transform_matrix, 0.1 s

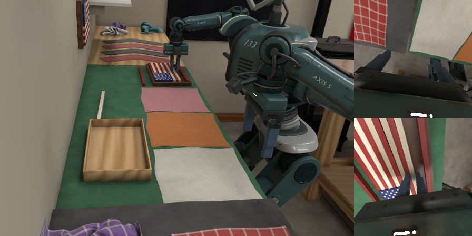R 251 -504 40, -2 0 -100, -100 -3 2, 16. L 219 420 172, 0 0 -100, 0 -100 0, 110. Base. Camera 538 1061 535, -18 -89 -43, -98 16 8
right matrix: 0.027 -1.000 -0.016 0.251 -1.000 -0.027 -0.002 -0.504 0.001 0.016 -1.000 0.040; gripper: 0.016
left matrix: 1.000 0.000 0.004 0.219 0.000 -1.000 -0.004 0.420 0.004 0.004 -1.000 0.172; gripper: 0.110
base: 0.000 0.000 0.000

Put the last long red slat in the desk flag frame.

right matrix: 0.025 -1.000 -0.016 0.251 -1.000 -0.025 -0.002 -0.504 0.002 0.016 -1.000 0.049
